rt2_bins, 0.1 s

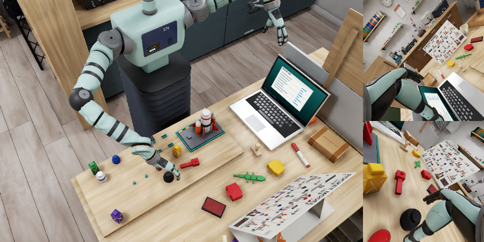R 547 -274 70, 2 2 -100, 84 54 2, 81, tips 13 -8 104, 17 86 105, 3 89 106. L 437 339 440, 0 0 -100, -100 0 0, 81, tips 13 10 103, 18 -89 104, 3 -90 105. Base. Camera 1097 -550 1254, -51 32 -80, 56 83 -2

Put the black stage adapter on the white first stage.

0 128 128 120 128 128 128 71 128 130 128 128 125 128 128 126 128 128 128 128 128 128 128 0 128 128 128 128 128 128 128 128 128 128 128 128
